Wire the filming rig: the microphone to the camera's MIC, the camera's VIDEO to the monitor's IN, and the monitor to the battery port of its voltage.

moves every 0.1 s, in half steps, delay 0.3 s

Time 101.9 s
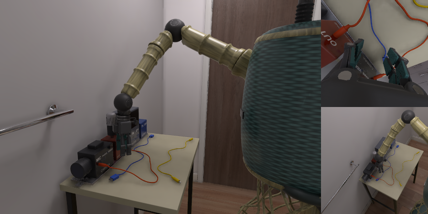C513 R454605464497600498553500415064e517463520

R497534464500466502500e476536487
R498534467500486500500
R501520479
R500506492498498500500
hold
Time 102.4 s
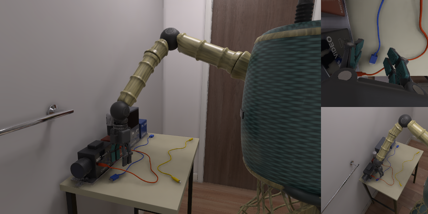C513 R453614454498600497584500445064e511472517

hold
R494516485500506500476
R488530470502512500500
R489538474
R492536485500504502500
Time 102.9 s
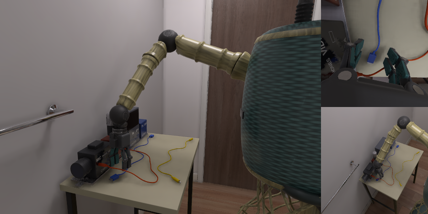C513 R453616452498600496584499446064e509474516

R499526496
R502510500500500500460
R500502500500500500500
R500504498
hold
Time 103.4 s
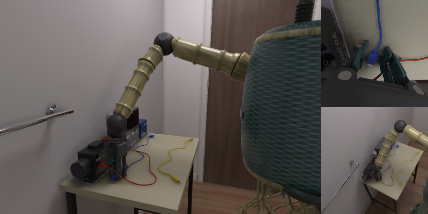C513 R451624447498600497581500442040e505478510

hold
R507492519e512496522
R511480536500502500500
R512466538500516500500
R510458531500530500500
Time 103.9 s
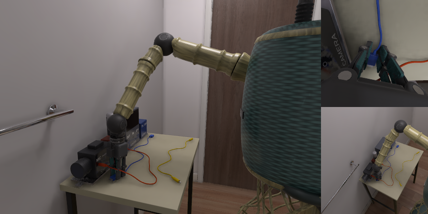C513 R451625447498600497581500442023e505478510

R506456517500542500500
R502458508500552498500e517458494
R501460504501554498500e513460486
R503462503502556500500e511458479
R505460503500556500500e515452476
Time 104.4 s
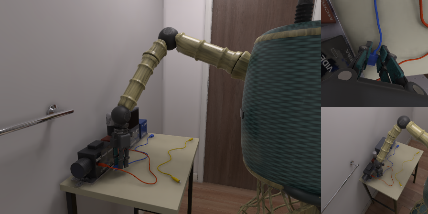C513 R454615455497600497563500423023e512467514

R509462504500554500500e516452473
R516470508500556500500e516452473
R522484515500556500500e512460472
R518504522502554500500
R510520524501550498500
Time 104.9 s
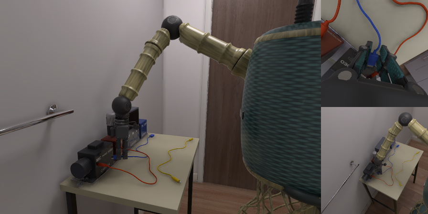C513 R455604457496600499515500401023e516454508

R493528520500536498500
R480530517500518500500
R484520510
hold
hold
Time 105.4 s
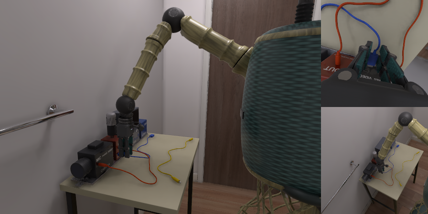C513 R457608462497600501472500404023e514452502

hold
hold
hold
R488502501
R476502502
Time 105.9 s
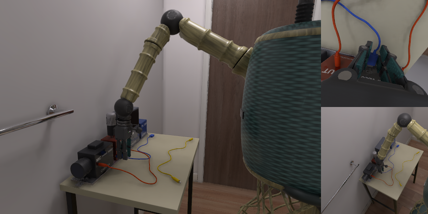C513 R456609463496600501471500404023e514453502

R474502504e495516512
R478500503e497514511
R484500504
R486498503
R488500503500500502500
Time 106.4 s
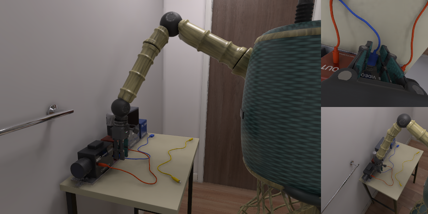C513 R451610464497600501471500404023e513456504

R486500503
R488500503500500502500
hold
R490500502
hold
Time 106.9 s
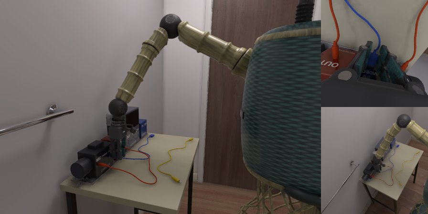C513 R448610465496600501471500404023e512457504

R488500503
R483500504
R477500508501500504500
R475500508
R475500508501500506500
R471500509
R471500509502500508500
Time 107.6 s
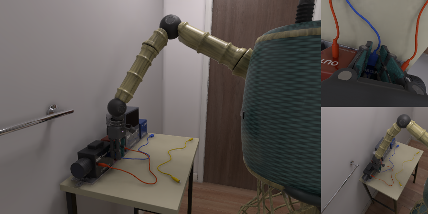C513 R447610465496600501471500404023e512458505

R477500508502500508500
R485500506501500506500
R493500504501500504500
R500500500500500502500
R502500500
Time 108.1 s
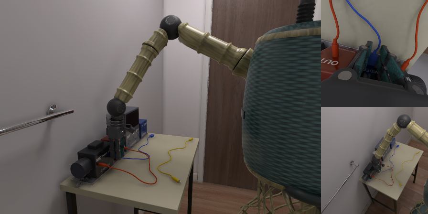C513 R447610465497600501471500404023e512459505

hold
R502500500
hold
R502500500500500500515
hold
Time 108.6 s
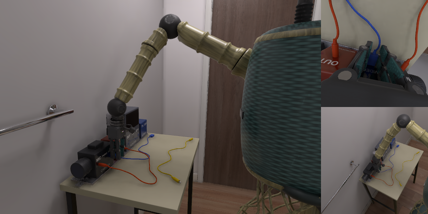C513 R447610465496600501471500404023e512457504

R500500500e500504508
R498498500
R502494501
R518480506
R533466517500502500516
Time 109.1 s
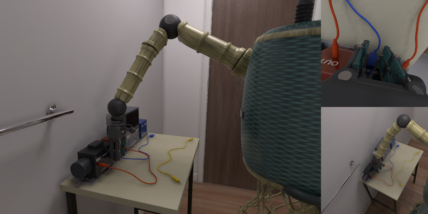C513 R447610465496600501471500404038e512458505

R545464549500510500500
R549472583500522500500e550460543
R543486607500540500500e546468544
R536498615502554501500e537476534
R532502614502558501500e531480525
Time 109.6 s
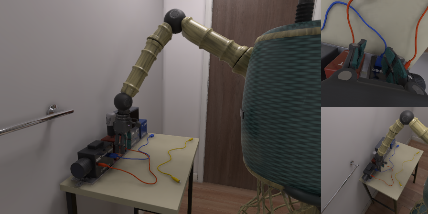C513 R456602476496600501463500407054e521448511

R532504614502558501500e526484522
R532502614504558499500e524486523
R535502617504560499500e524490523
R533502618504560501500e524492523
R532502614504558501500e520496524
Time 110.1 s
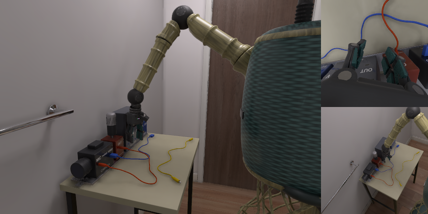C513 R466603507496600505421500439054e530443519

R533502616504558499500
R533504616504558499500
R535510615504560499500
R532516612504556499500e510518531
R531530601504548499500e505532538
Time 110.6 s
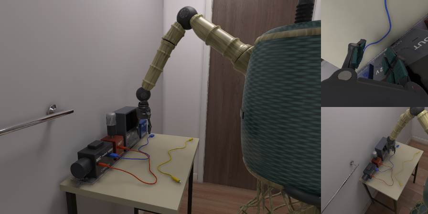C513 R475603540499600508400500492054e537443528

R528546590504538499500
R523546567502520500500
R514538542
R506520517502500501500
R503506503
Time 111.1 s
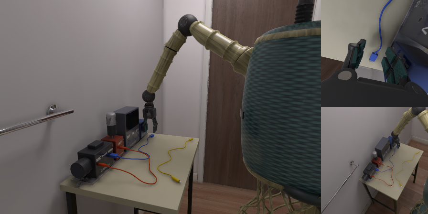C513 R483613567504600509405501532054e538452538

hold
hold
hold
hold
R494514510500496500486
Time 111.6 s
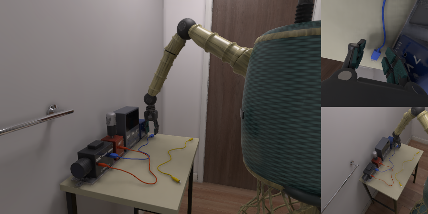C513 R484616569503599510405500532054e537454539

R488530519500492500500
R490538517
R494536508500496500500
R498522500
R501508498500500500460
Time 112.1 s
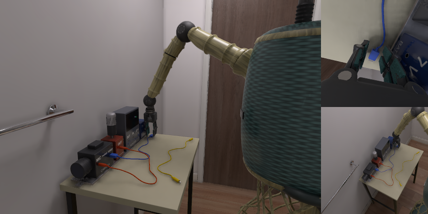C513 R483621572503599510404500529040e535460542

R501504498
hold
hold
hold
R500482490500498500500e508484498
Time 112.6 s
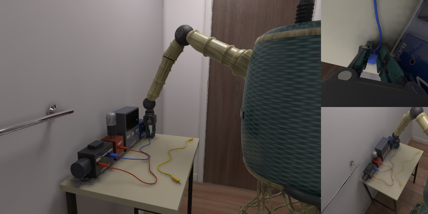C513 R482624572503599510404500528023e534462542

R497460478500492500500e517466492
R497446470500474500500e522454488
R499446461502454500500e527456493
R498452457502446500500e530458495
R499464453500444500500
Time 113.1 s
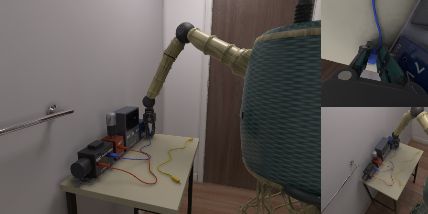C513 R482617569502599510402500519023e537456541

R498474449500442500500
R499480447500444500500
R500488442500444500500
R502494440500444500500e511490503
R502498440500444500500
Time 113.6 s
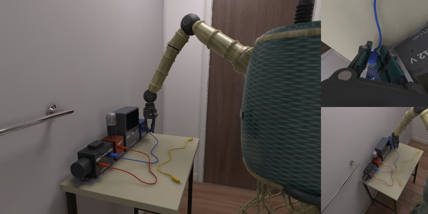C513 R481608555496599511406500465023e543447539

R502500442499444502500
R500500442499444502500
R498500441500442500500
R491502440500444500500e503510512
R484504442498450500500e499516515
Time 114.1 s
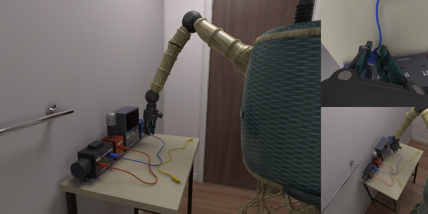C513 R482607539490599508438500422023e544444538

R471508458498468500500e490522511
R461508475500486500500e485524506
R474504488e491516504
R491500496
hold
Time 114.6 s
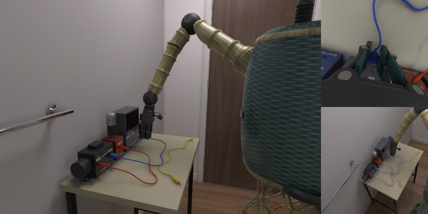C513 R477609527488599504470500405023e543447539

hold
R488500501
R476502502
R474502502
R480500503
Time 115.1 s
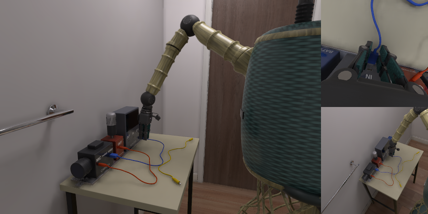C513 R473609526488599504471500404023e541450540

R486500501500500502500
R486498503
R486498503500500502500
R484498504
hold
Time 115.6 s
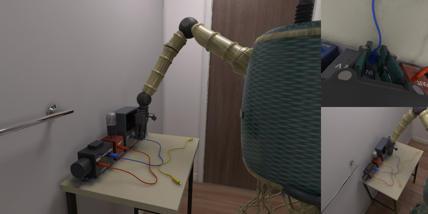C513 R468609527488599504471500404023e540452541

hold
R484500504501500504500
R477500508
R473500509501500506500
R471500509
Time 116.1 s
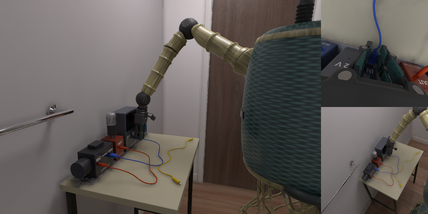C513 R467609527488599504471500404023e540453541

R473498509e496506501
R471498509501500506500e496504499
R479498507502500501500e498502499
R489498505501500496500
R496498501
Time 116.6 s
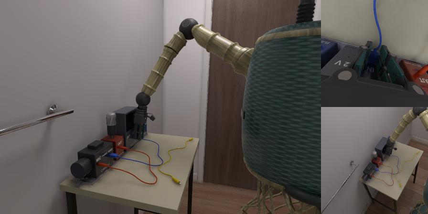C513 R466609528484599504471499404023e539453541

R504500499499500496500
R505498497
hold
hold
hold
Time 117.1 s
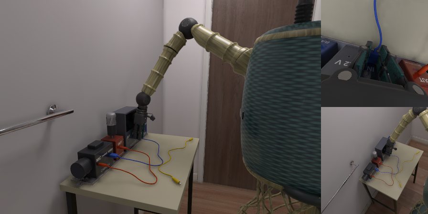C513 R466609528485599504471499404023e540453541

hold
R505500497
R507500496
hold
hold
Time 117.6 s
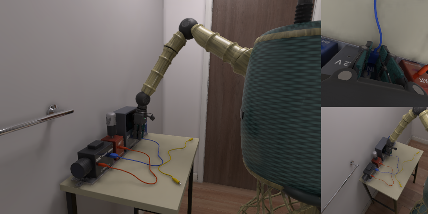C513 R466609528486599504471499404023e540453541

R508500498499500496515
R506500499
hold
R504494499
R522482497
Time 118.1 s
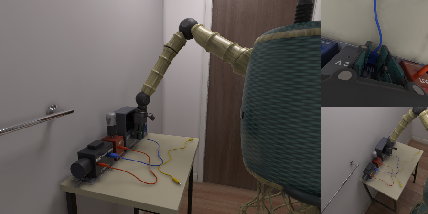C513 R467609528487599503471499404038e540453542

R543470498500502500526
R565470507500516500500e533452490
R580476513500532498500e528448479
R579490518499546496500e512452466
R571500522499556496500e498462459
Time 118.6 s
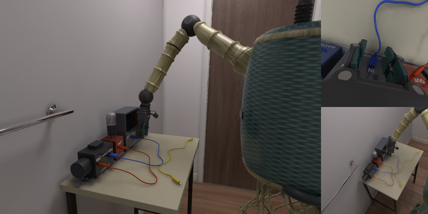C513 R475604528487599504466499406064e546446541

R568506525499560496500e492470461
R568506525499560496500e491478465
R570508524499560496500
R568508525499560496500
R568508525497558497500
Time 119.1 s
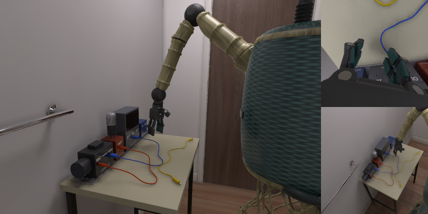C513 R494604534492599507428499430064e547437533

R568506524497558497500
R568506524498558499500
R568508524498558499500
R568508524498558499500
R566510525498560499500
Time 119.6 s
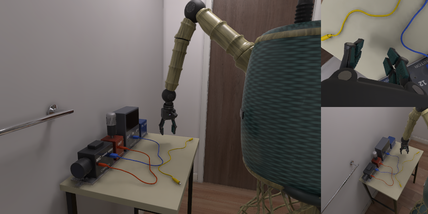C513 R515606541498600507401499486064e546433527

R567512523498560499500
R567514523498558499500
R569518522498554500500
R569524522500548500500
R561528520500528500500
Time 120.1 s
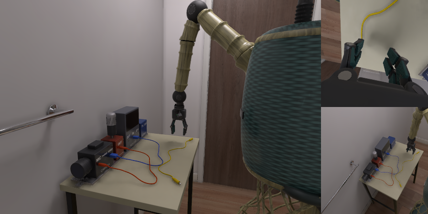C513 R533609548502600504409500542064e550434532

R547524515500510500500
R527514508
R508504500
hold
hold
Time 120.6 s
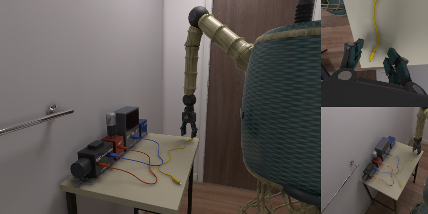C513 R547616553502600502422500562064e553439540

R500498500
hold
hold
R500498500
hold
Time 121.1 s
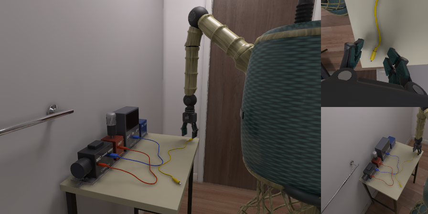C513 R548616553502600503422500562064e553439540

hold
hold
R501518506500502500466
R503536512
R505540511
R502536508
